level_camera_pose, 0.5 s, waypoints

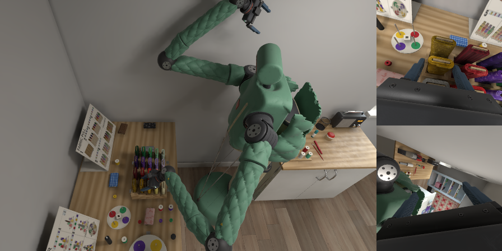R 461 497 1207, 84 52 17, 34 -74 58, 110. L -149 1324 620, -74 67 -6, -8 0 100, 70. Base. Camera 1462, 8 76 65, 99 -10 0
R615624552584552517534426558110 L463831405426567494492500600070 B500500500

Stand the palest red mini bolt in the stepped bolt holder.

L462815402430572497502507600070
